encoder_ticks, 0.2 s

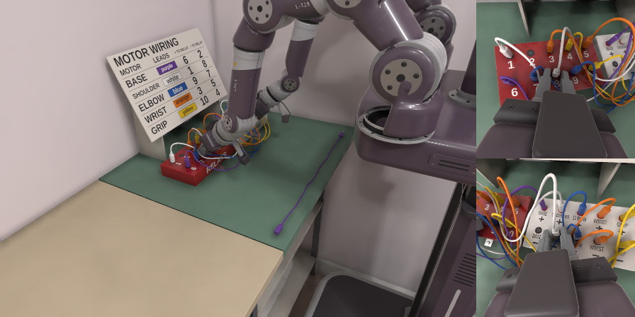R joints -8 36 57 74 -15 -34 4, 558 -84 61, 69 25 -68, 34 -94 1, 22. L joints -3 39 51 79 -22 -36 6, 557 118 59, 68 -25 -69, -33 -94 1, 22. Torso joints 780. Base. Camera 17 814 565, 45 -72 -53, -86 -50 -4
1953,2459,2693,2890,1882,1657,2090,22,2019,2491,2629,2947,1803,1634,2119,22,780,0,0,2048

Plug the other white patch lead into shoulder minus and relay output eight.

1959,2406,2724,2916,1875,1655,2092,22,2023,2448,2642,2987,1802,1625,2115,22,781,0,0,2048
